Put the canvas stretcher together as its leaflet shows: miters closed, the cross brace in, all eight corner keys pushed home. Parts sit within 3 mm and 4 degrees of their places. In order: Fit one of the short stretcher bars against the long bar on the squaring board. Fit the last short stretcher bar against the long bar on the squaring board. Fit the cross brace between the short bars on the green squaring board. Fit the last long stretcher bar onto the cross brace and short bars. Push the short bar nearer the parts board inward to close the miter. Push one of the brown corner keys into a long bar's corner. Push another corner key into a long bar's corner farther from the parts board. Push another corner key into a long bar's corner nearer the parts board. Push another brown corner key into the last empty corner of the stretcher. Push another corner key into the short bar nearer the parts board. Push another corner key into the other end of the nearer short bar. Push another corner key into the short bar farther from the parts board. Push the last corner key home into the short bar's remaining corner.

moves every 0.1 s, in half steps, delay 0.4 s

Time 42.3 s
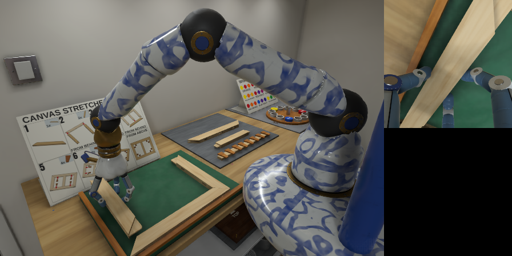C524 R442615389497600497575504566046t500464647i525515645m476514645e506502371

Rt500504499i500498500m501498500
Rt500499500i501500500m499500500
Rt500498500i501500500
Rt500498500i502500500m498500500
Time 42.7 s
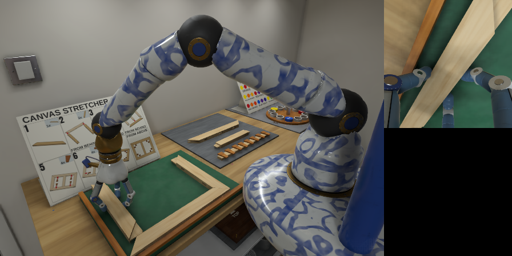C524 R442618389497600497575504566046t500464647i525515645m476514645e505504372

Rt500498500i503501500m497501500
Rt500495500i507503500m492504500
Ri508504501m491504501
Rt500499500
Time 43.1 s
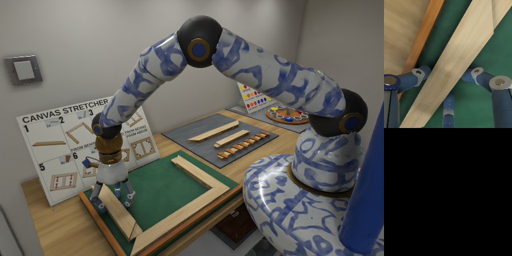C524 R442619389497600497575504566049t500461647i526516646m475516645e504504372

Rt500502500m496502501
R502498499498500501500i502501500
R502496499496500505500
R502492499492500510500
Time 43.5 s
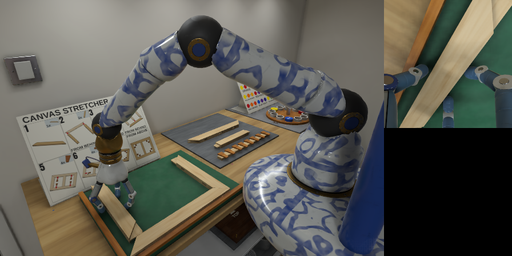C524 R442619389497600497575504566063t500457647i533519646m468519646e504504372

R502492499491502511500m499500500
R499492496491502511500
R489494491
R483498485497500502500
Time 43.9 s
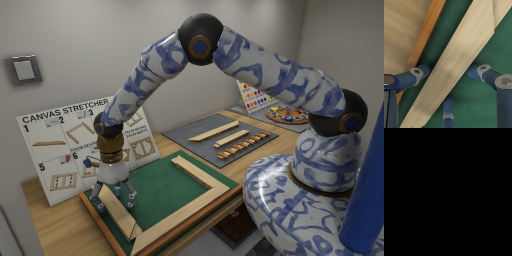C524 R442618389494600495575507566065t500459647i535521647m465520646e505503372

R482500483
R486500486
R489498491
R491500494
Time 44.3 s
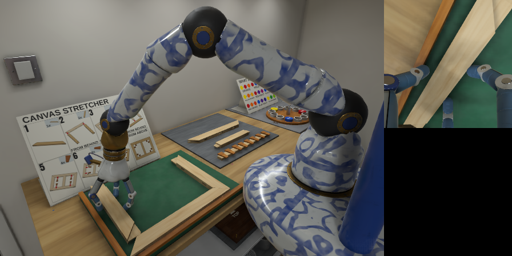C524 R440617387488599490575516564066t500459647i535521647m465520646e507500376

R495500496
R499498498
R504492502
R504484507t500497500i502501500m497501501
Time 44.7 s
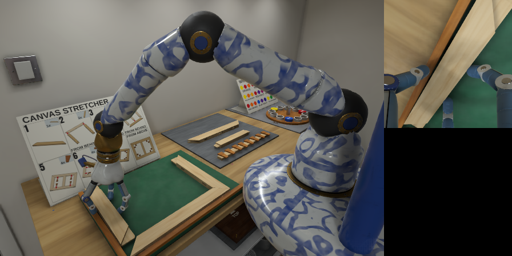C524 R437617384488599490575516564066t500459647i535521647m465520646e506502375

R491474518500496500500t500492500i507504500m493504500
R472470533502490499500t500491500i508504500m493504500
R445480551503474501500
R427496563504462502500m497502500
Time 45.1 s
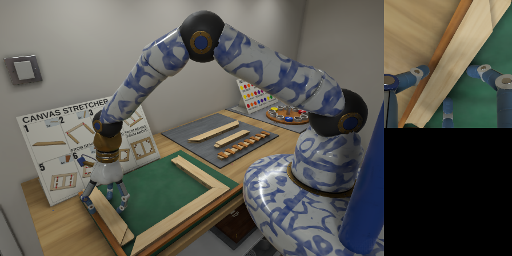C524 R437616384488599490575516564066t500459647i535521647m465520646e506502374

R425508564506460501500
R439516553503466501500
R465526530501480502500
R487530513
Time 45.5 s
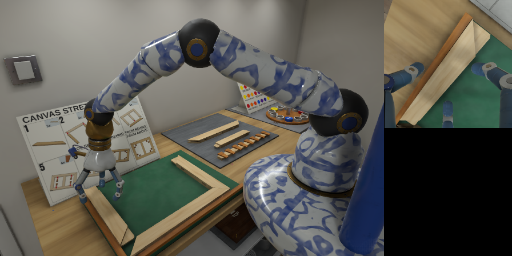C524 R429611393490599489565515574082t500450647i543525647m458524647e504506378

R497518502
R499506498
hold
hold
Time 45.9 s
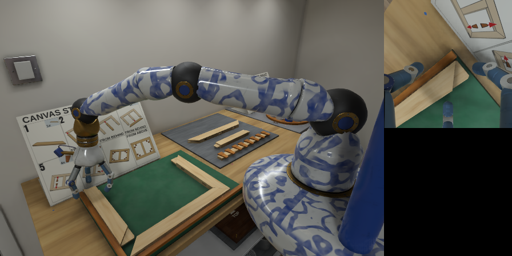C524 R418616402493599489549513586084t500450647i543525647m457525647e498528387

R505502489500496500500
R510504479500494500500
R514502474
R516500477
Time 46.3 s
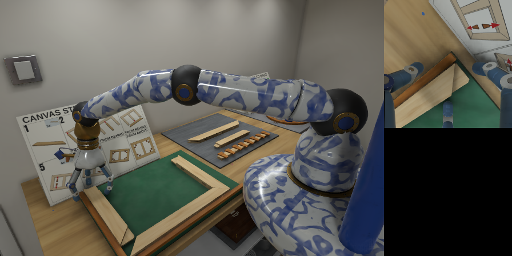C524 R418617402492599489549513586084t500450647i543525647m457525647e498529387

R515498483
R514498486
R515498483
R516500480
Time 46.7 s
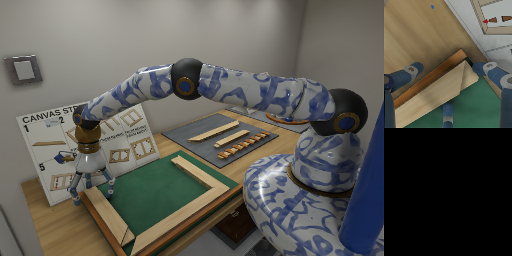C524 R420618398492599489546514588084t500450647i544525647m457525647e498525385

R517500479
R517500479
R515500483i499500500
R512500485
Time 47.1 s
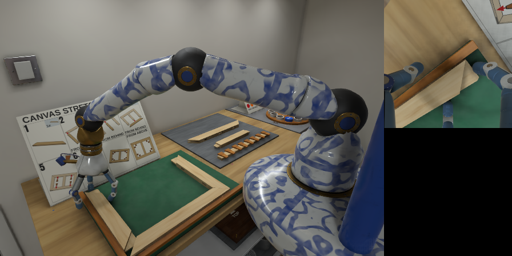C524 R423618394492599489547514587084t500450647i544525647m457525647e499519383

R509500489
R507500493
R502498496
Ri497499500
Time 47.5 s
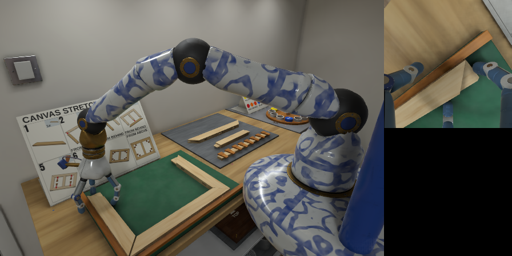C524 R427618390492599489547514587085t500450647i544525647m457525647e501515381

hold
Ri496498500
hold
R496498505i495498500
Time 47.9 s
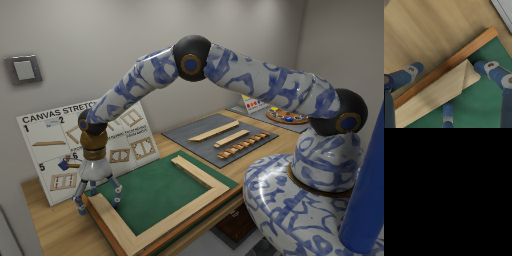C524 R428618389492599489547514587086t500450647i545526647m457525647e501513380

R491492508500502500500
R492476510i496498500
R498464508i501500500
R504460507501498502500
R511462509504498502500t500503500i498498500m502499500
R537466531510492508500t500508500i496497500m507496500
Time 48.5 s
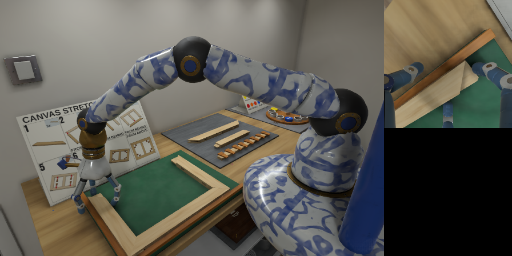C524 R427617390492599489547513587083t500450647i542525647m457525647e501514380

R567470554516486516500t500511500m510494500
R587474569520482520500t500505500i496498500m504498500
R595480578524480518500t500505500i495498500m504498500
R596486580526480514500i495498500
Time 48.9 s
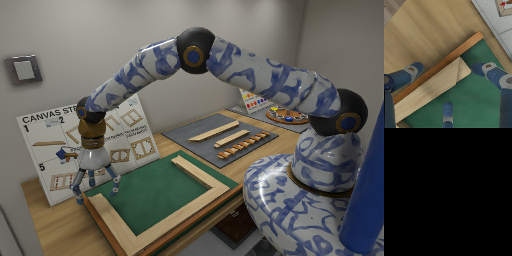C524 R427609392491599490546513588082t500450647i542524647m457525647e503508380

R598488582526478509500t500504499i496498499m505497499
R596490580522478504500t500501500i498499500m502499500
R596494583521476498500
R596496583518474495500t500499500
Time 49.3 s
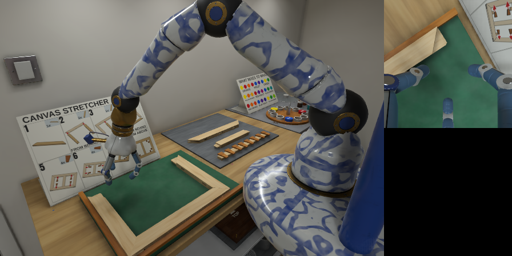C524 R444604406478597502533506594067t500459647i537521647m464521647e516489383

R593498582519476492500
R593498582517476489500
R595500581516474487500
R594500584516474487500
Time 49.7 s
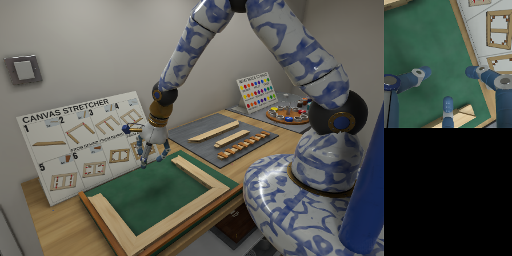C524 R465601424471595513516491598060t500462647i533520647m467519647e529479391

R593500582514474486500
R593502582513476484500
R593504582511476483500
R594508584506476484500
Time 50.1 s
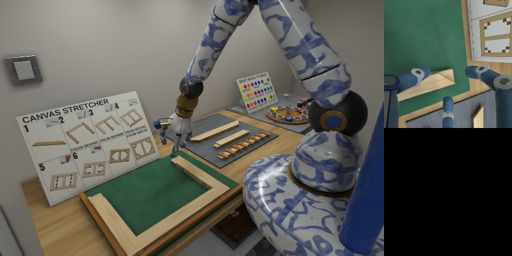C524 R486601442474595519495479598061t500462647i533520647m467519647e540475401

R594510584503476483500
R592512581499478484500
R588514578494480484500
R586518579492480484500
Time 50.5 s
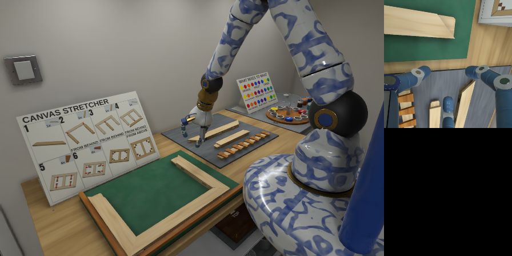C524 R506601460480595523474472592061t500462647i533520647m467519647e550474410

R585522578488480486500
R580522574487482487500
R575522570487484487500
R555518550489488491500e529544541
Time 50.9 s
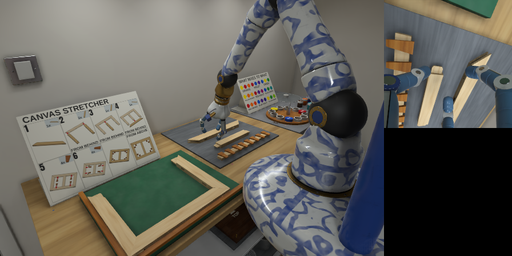C524 R527604477487597518455478586061t500462647i533520647m467519647e563479423

R535512532493492493500e519532526
R517504515
hold
hold
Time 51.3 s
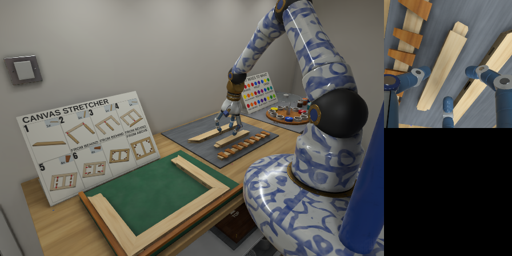C524 R545609493495600506441492581061t500462647i533520647m467519647e573489435

hold
R496512498500498500500
R494524494
R493528493500496500500
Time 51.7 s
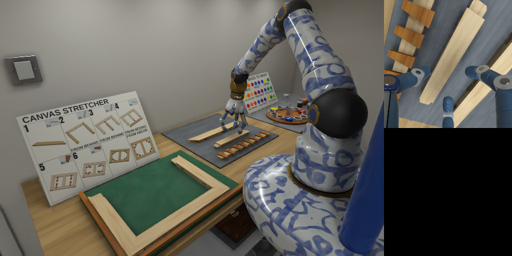C524 R550611497497600503438496579061t500462647i533520647m467519647e576493439

R494528494500496500500
R495526496
R497522499
R500516500
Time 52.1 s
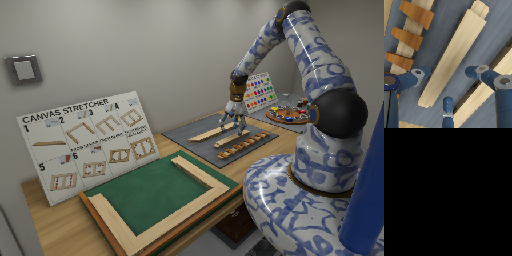C524 R549613496498600503438496578061t500462647i533520647m467519647e575495440

R500512500
R500508500
R500506500
hold
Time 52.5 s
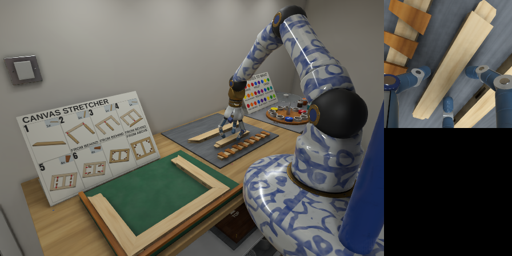C524 R548619495498600502436497577061t500462647i533520647m467519647e574498442

hold
Rt500502500i498498500m502498500
Rt500508500i493495500m507496500
Rt500512500i490494500m511494500
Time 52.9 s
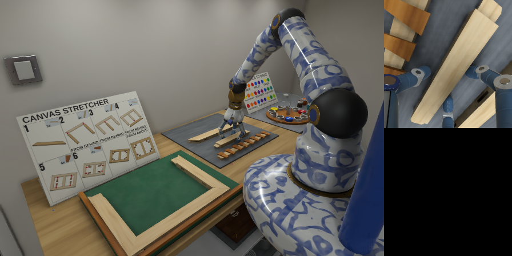C524 R548621495498600502436497577061t500462646i533520647m467519647e574499443

Rt500512500i489494500m511494500
Rt500501499i498499499m502499499
Rt500505498i496496497m504496497
Rt500509496i492492495m508492495
Rt500512496i490491495m510491495
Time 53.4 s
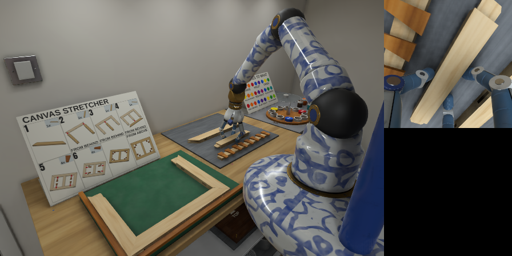C524 R548621495498600502436497577046t500469647i526516647m474516647e573499443

Rt500514496i491491496m509491496
Rt500513496i495492498m505492498
Ri498492499m502492499
Ri498491499m501491499
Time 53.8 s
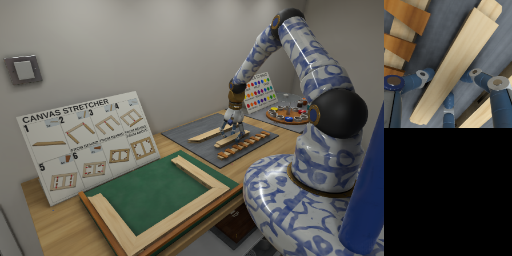C524 R548621495498600502436497577039t500469646i522514645m479514645e573499443

hold
R500498500i499490498m500490498
R500486500
R501470497
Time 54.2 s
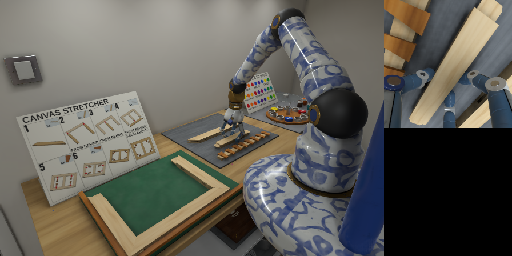C524 R548621495498600502436497577035t500469646i519513645m482514645e573499443

R497454492i500490497m499491498
R491444482503504501500
R472442461508514504500i501490498
R453444440510524508500
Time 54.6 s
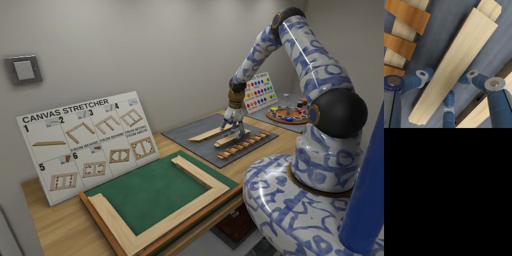C524 R548619495498600503436496577035t500468647i519513645m481513645e574498442

R441446426512532511500
R434448419512536514500i493495497m507495497
R431458414507538514500
R427468412500542514500
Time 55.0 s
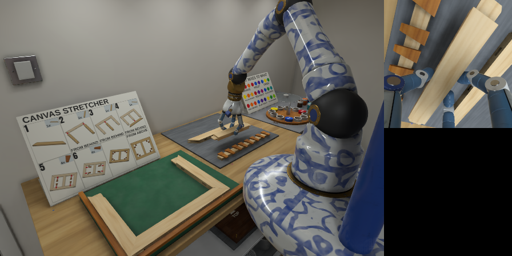C524 R544608489496600507442491581035t500468647i519512644m481512644e573489435

R425478413496544515500i495492497m505492497
R426486410492546517500m502492498
R426492410489546517500i496493497m503493497
R424496411486546514500
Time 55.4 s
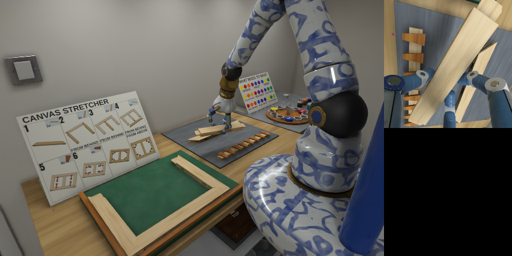C524 R529597472490598518468480593033t500469647i516514644m484514644e565475418

R423500409484548513500
R424502411484548513500
R425504408484546508500
R425508408482546505500e452508464
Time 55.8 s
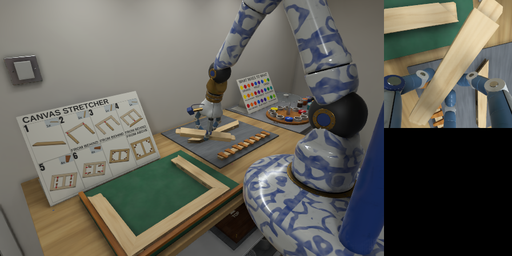C524 R512594453485597518505483598032t500469647i515514644m485513643e556469404

R426512414484542501500e450514468
R429516418485540496500
R429524418485536488500
R431530421484532484500
